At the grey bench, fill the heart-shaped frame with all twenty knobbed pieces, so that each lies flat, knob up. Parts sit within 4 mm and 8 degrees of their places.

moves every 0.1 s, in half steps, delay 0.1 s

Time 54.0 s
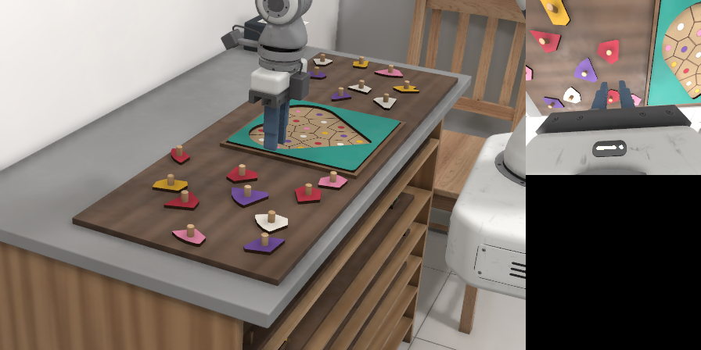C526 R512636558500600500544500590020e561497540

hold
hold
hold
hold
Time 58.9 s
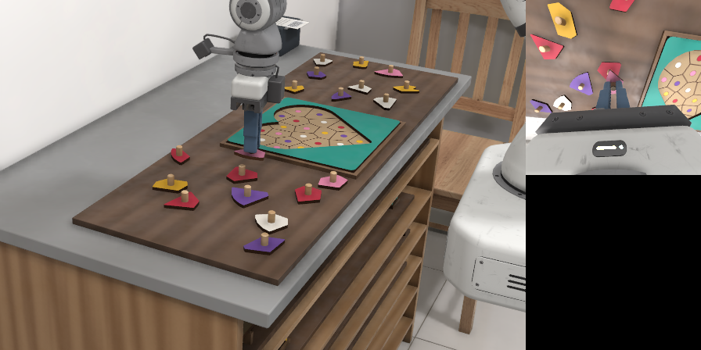C526 R505639567501600499523501597009e556506544

R540504605502488501500
R530510581501490498500
R520520550
R509526526501496498500
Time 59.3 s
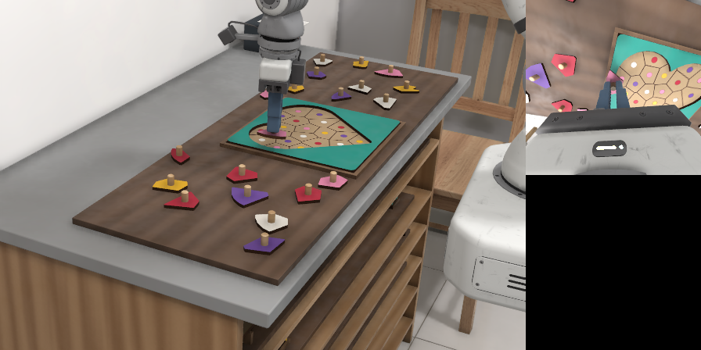C526 R513640586500600499514501599009e560507555

R503526509
R501518503
R501510498
hold
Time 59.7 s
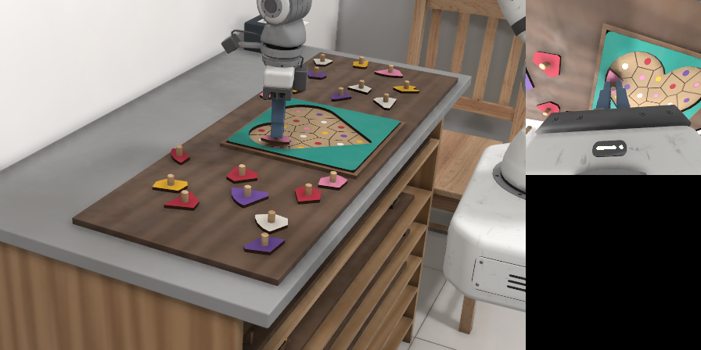C526 R515644591501600500512500599009e558510559

hold
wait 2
R500502500
R499506502
R499510502
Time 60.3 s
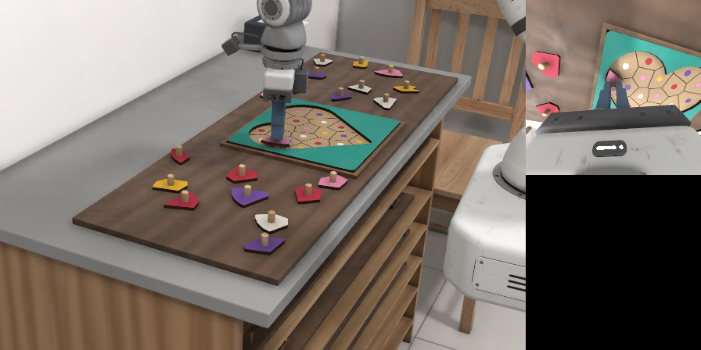C526 R515645591501600500512500599009e558510559

R500508500
R501506498
R501504496
hold
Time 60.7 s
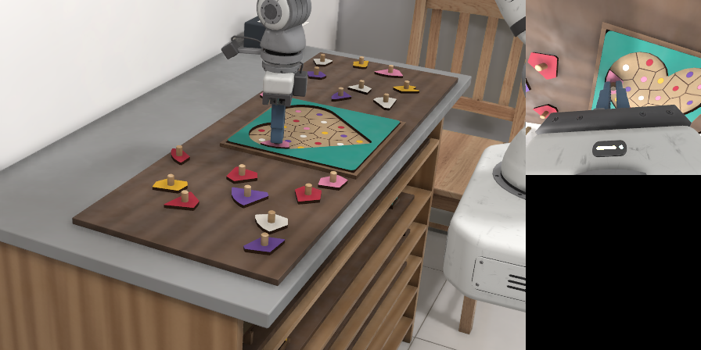C526 R515647591501600500512500599009e557511560

R499502497
hold
R500504500
R500504500500502500500
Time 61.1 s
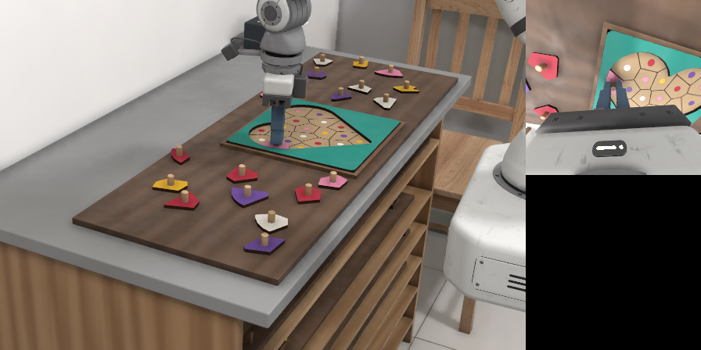C526 R515647591501600500512500599009e557511560

hold
R500500500500500500500
hold
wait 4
R500500500500500500511
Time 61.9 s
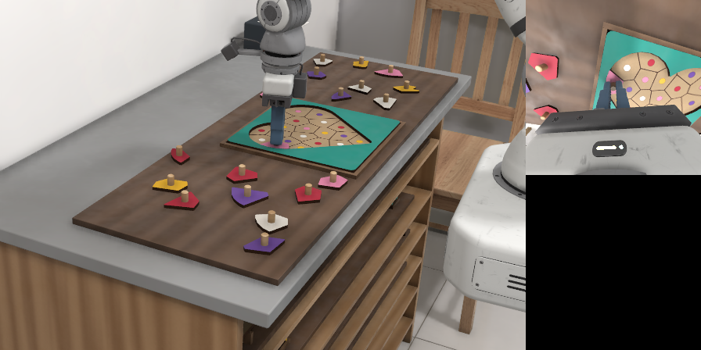C526 R515647591501600500512500599009e557511560

hold
hold
hold
R500494500
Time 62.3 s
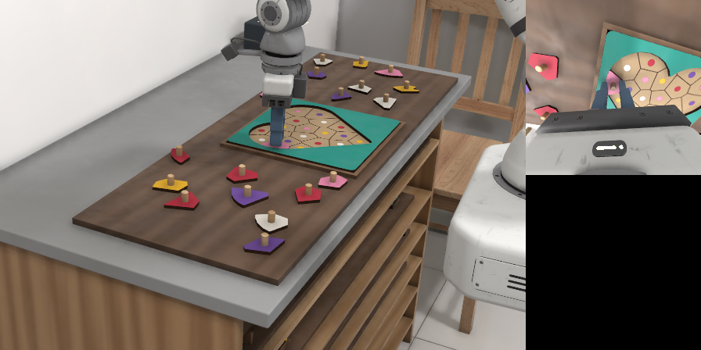C526 R515647591501600500512500599020e557511560

R501482498
R503470502
R504462508502502501500
R509468526501506503500
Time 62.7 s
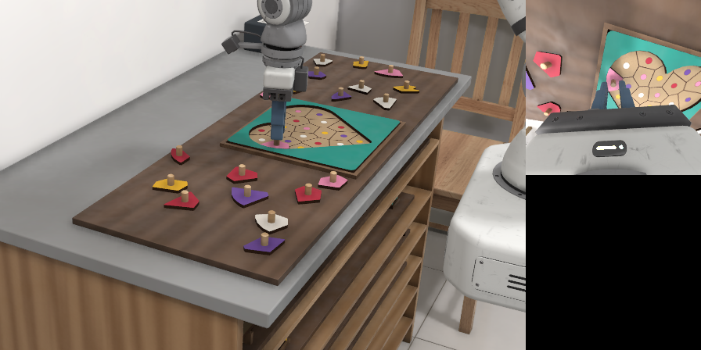C526 R515643591501600500512500599020e558509558

R519482547499510502500
R530494576499516502500
R541500600501522503500
R548498617502526504500
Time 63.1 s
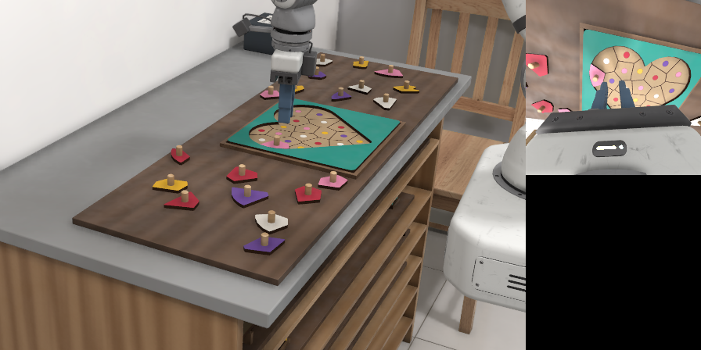C526 R519640602499600500521500598020e563508561

R554498624502526504500
R553500625502526501500
R552500627502526501500
R552500627503528502500
